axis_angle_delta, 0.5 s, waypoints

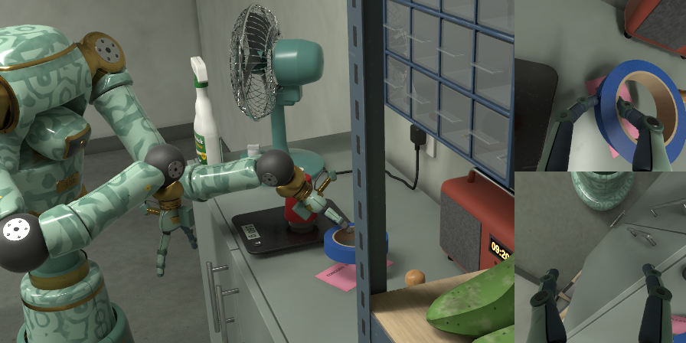R 356 -41 78, 0 0 -100, 0 100 0, 83, tips 0 -50 96, 0 49 97. L 562 190 60, 61 31 -73, 69 -66 29, 12, tips 0 18 96, 0 -5 97. Camera 1055 -875 687, -49 78 -39, 86 50 -8

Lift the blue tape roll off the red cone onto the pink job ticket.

left position: 0.0 0.2 0.1; rotation: -0.61 -0.78 -0.11 0.1; gripper: 0.0; thumb: 0.0 -1.6 -0.7; index: 0.0 2.2 -1.5
